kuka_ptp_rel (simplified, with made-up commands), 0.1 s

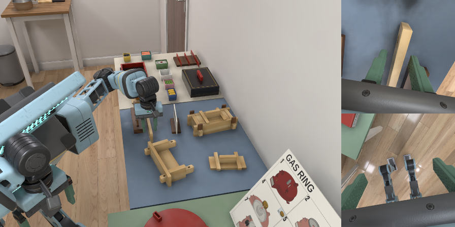R joints 160 23 -81 97 -56 106 -98, 427 -68 230, 0 0 -100, 0 -100 0, 110. L joints -45 64 103 131 101 -107 -28, 266 510 41, 0 0 -100, -69 -72 0, 36. Torso joints 228. Base. Camera 930 -270 878, -46 65 -60, 82 58 0

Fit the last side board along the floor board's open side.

L: PTP_REL {A1 -0.01, A2 -0.10, A3 -0.16, A4 0.08, A5 -0.10, A6 0.14, A7 -0.05}
